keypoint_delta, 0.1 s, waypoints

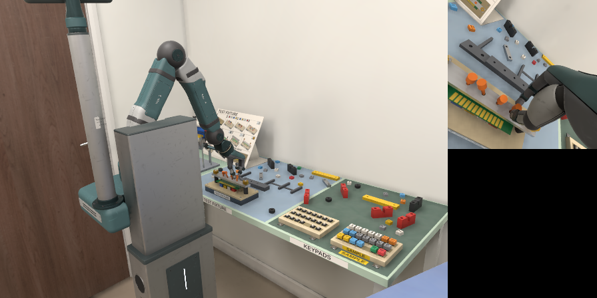R 25 555 1389, 0 100 0, 81 1 59, 2, tips 15 34 123, 17 57 125, 7 45 63. Base. Camera 1518, -2 30 96, 100 6 0

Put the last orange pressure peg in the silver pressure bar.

R499504499505500504498500499t502511497i501490496m500500500 B500500500
